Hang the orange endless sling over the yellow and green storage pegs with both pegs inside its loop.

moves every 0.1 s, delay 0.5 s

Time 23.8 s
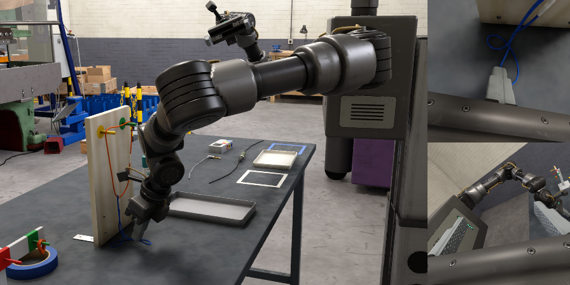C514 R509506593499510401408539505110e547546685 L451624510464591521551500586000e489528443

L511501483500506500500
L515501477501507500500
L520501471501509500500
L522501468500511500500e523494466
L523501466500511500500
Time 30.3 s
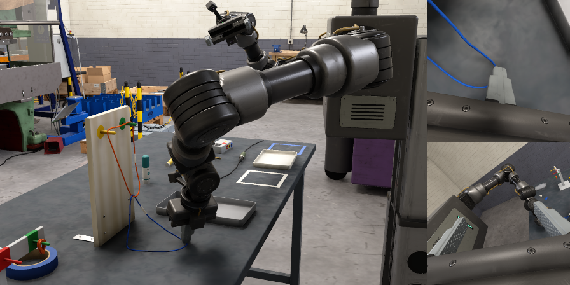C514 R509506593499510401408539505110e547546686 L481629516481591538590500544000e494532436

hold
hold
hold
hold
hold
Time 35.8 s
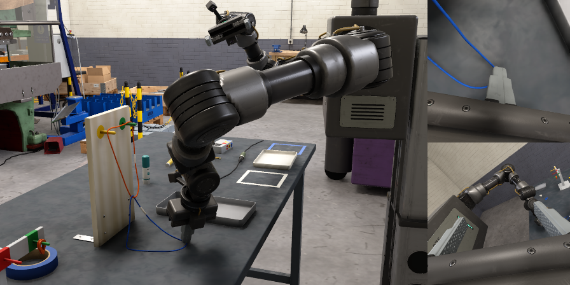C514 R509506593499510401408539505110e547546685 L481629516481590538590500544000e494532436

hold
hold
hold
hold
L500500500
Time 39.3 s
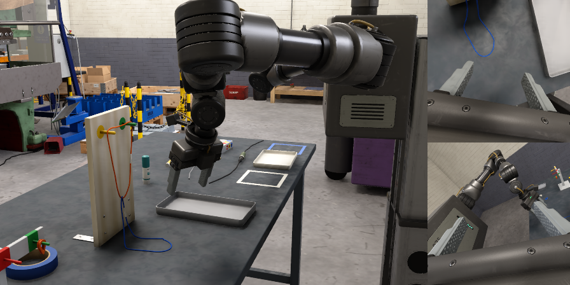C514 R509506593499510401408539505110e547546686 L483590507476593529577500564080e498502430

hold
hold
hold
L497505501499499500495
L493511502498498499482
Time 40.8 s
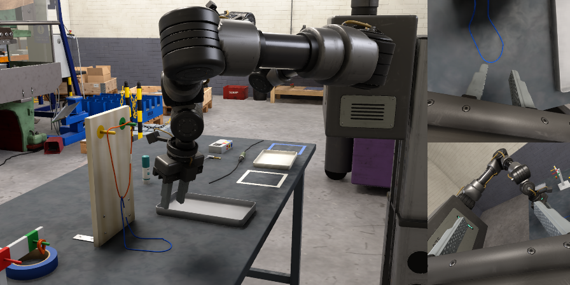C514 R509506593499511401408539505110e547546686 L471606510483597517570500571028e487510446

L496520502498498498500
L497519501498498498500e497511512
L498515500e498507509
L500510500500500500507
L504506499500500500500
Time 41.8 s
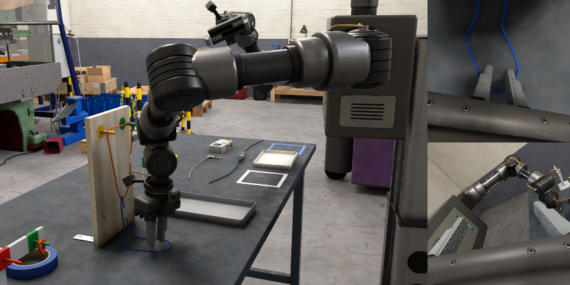C514 R509506593499510401408539505110e547546686 L463629512492599507564500577022e482523460

L512500497
L512500497500500500509
L511500497
L509500498500500500495
hold
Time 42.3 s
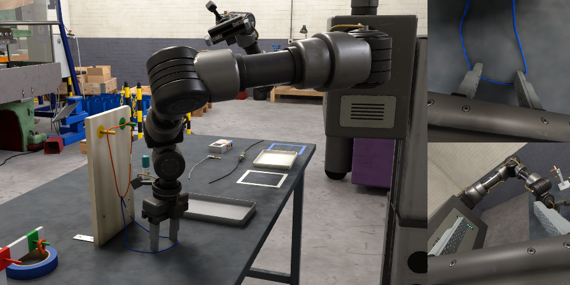C514 R509506593499510401408539505110e547546686 L469630510492599507564500577060e483524457

L499500500500500500490
L496500501
L495500502
hold
hold
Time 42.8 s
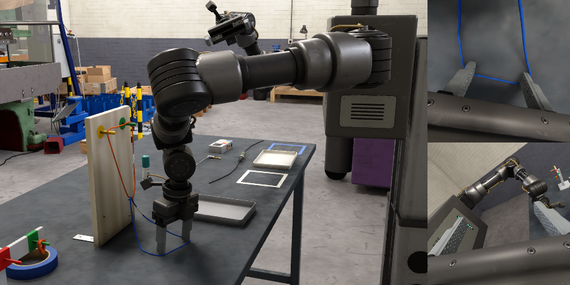C514 R509506593499510401408539505110e547546686 L475630509491599507564500577074e484524455

hold
hold
hold
hold
hold
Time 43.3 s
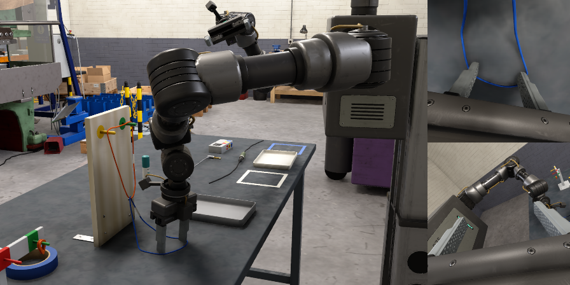C514 R509506593499510401408539505110e547546686 L473630510491599507564500577064e484524456

hold
hold
hold
hold
L498499501500500500490
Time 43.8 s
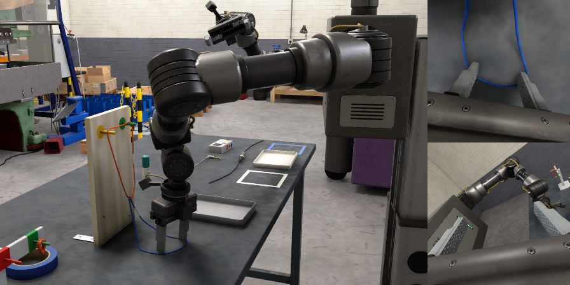C514 R509506593499510401408539505110e547546686 L473630510491599507564500577064e484524456

L495499501500500499490
L494498501500500499490
L495496501500500500488e498493505
L497490501501500501500e499489501
L500482501502500502506e502489493
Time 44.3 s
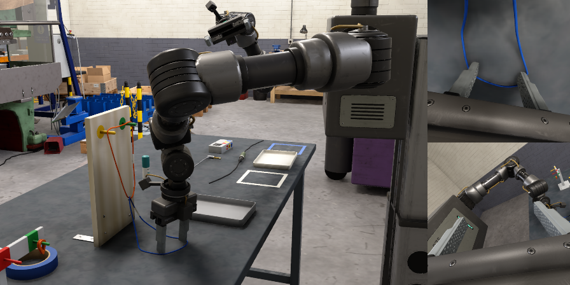C514 R509506593499510401408539505110e547546686 L473630510491599507564500577064e484524456

L503474499503500504500e505486485
L506468497504500505520e506481481
L510462496505500506500
L514458496505500506517
L515455496506500506500
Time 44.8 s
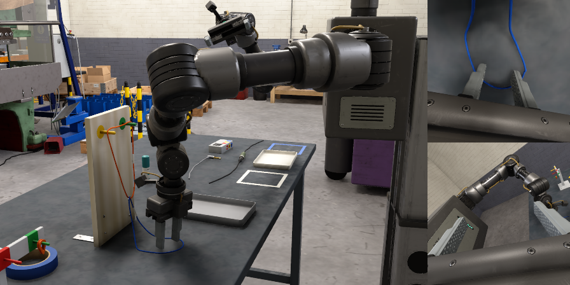C514 R509506593499510401408539505110e546547685 L471627510491599508564500577042e483520455

L515456495506500506510
L513460495505500506500e514475480
L511467496504500505504
L508476498503500503500
L505485498502500502500
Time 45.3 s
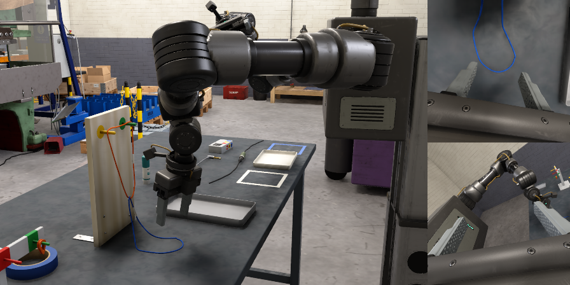C514 R509506593499510401408539505110e546547685 L475607509481597516564500577076e489508442

L502493499
hold
hold
hold
hold
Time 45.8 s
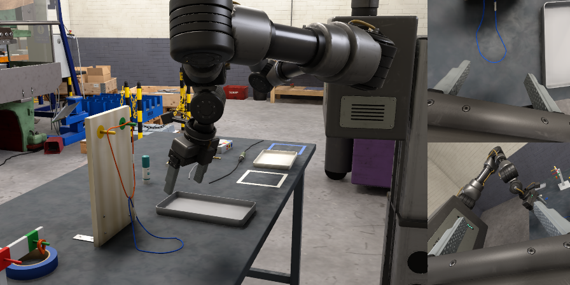C514 R509506593499510401408539505110e547546685 L481589507472593524564500577090e495499434

hold
hold
hold
hold
hold
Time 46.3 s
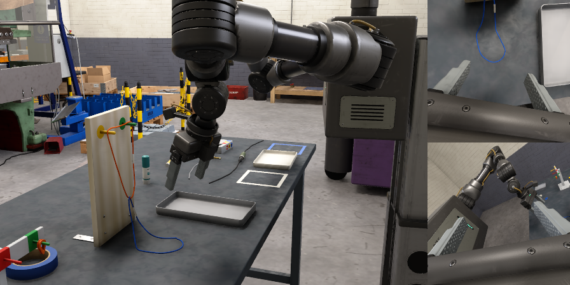C514 R509506593499510401408539505110e547546685 L482588507471593524564500577090e495499434

hold
hold
hold
hold
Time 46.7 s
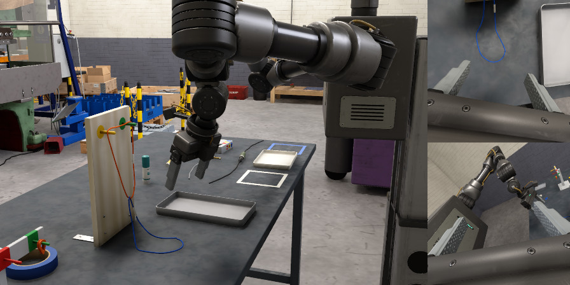C514 R509506593499510401408539505110e547546685 L482588507471593524564500577090e495499434

hold
hold
hold
hold
hold
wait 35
done
